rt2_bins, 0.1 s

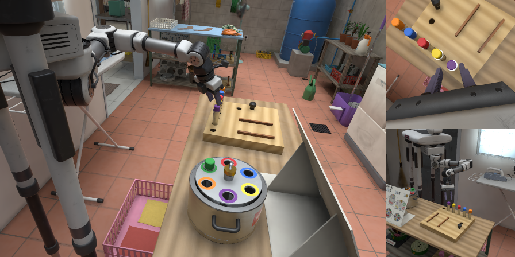R 745 -145 156, 45 -14 -88, -27 -96 1, 40. Base. Camera -50 -595 570, 70 48 -52, 60 -80 7

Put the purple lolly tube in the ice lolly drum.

0 128 128 128 128 128 128 163 128 128 128
